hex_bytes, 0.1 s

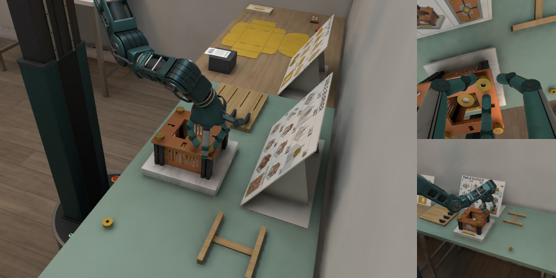R 27 623 755, -1 100 -1, -89 -1 -45, 42, tips 0 -29 152, 26 15 153, -25 15 152. Base. Camera 768, 3 62 78, 100 -5 0

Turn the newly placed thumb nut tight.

7F98117FF800800800B74800800800800800800800800800800800800
